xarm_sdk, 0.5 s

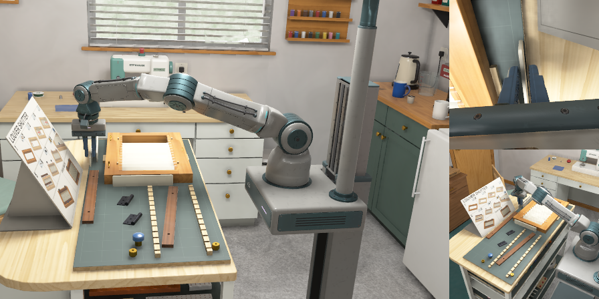R 706 -245 52, -1 -9 -100, 100 -2 -1, 13. Base. Camera 624 1550 708, -21 -92 -33, -98 20 6
arm.set_servo_cartesian([705.6, -245.0, 52.0, -179.6, 5.4, 88.7])
arm.set_gripper_position(99)
base.move(0.0, 0.0, 0.0)

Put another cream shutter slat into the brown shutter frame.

arm.set_servo_cartesian([706.2, -245.8, 50.7, -179.6, 5.4, 88.7])
arm.set_gripper_position(0)
